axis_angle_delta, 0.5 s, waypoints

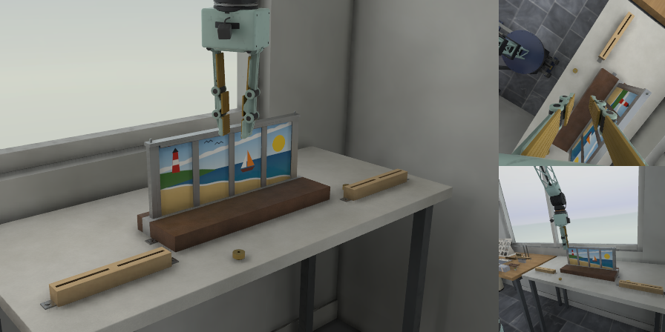R 731 119 272, 2 -1 -100, 90 43 1, 40. Base. Camera -198 885 567, 72 -62 -31, -65 -76 1

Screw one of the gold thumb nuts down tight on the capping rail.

position: -7.2 5.0 -7.1; rotation: 0.04 0.13 0.99 11.7
base: 0.0 0.0 0.0
